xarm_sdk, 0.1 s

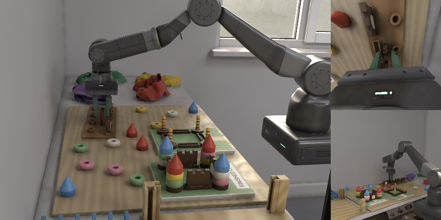R 756 -181 880, 0 0 -100, 99 -10 0, 30. Base. Camera 796 1190 1339, -18 -93 -31, -98 18 4
arm.set_servo_cartesian([756.2, -181.3, 880.3, -179.9, 0.0, 84.1])
arm.set_gripper_position(230)
base.move(0.0, 0.0, 0.0)

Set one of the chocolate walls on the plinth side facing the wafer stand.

arm.set_servo_cartesian([755.8, -181.7, 876.9, -179.9, 0.0, 84.1])
